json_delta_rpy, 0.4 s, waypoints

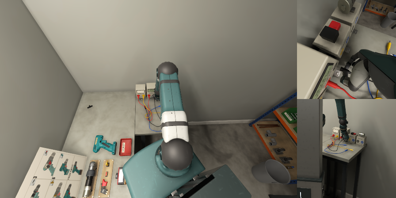R 599 -233 35, 61 34 -72, -38 -66 -64, 0, tips 18 35 107, 20 56 109, 6 45 62. Base. Camera 6 138 950, 53 -28 -80, -47 -88 0

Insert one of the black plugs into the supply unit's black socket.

{"arm": {"position": {"x": 1.8, "y": -0.5, "z": 0.0}, "rotation": {"roll": 0.1, "pitch": 0.0, "yaw": 0.1}, "thumb": {"thumb_x": 1.8, "thumb_y": 11.5, "thumb_z": -6.1}, "index": {"index_x": 0.8, "index_y": -11.1, "index_z": -7.1}, "middle": {"middle_x": 0.0, "middle_y": 0.0, "middle_z": 0.1}}, "base": {"forward": 0.2, "left": 0.0, "turn_left": 0.0}}
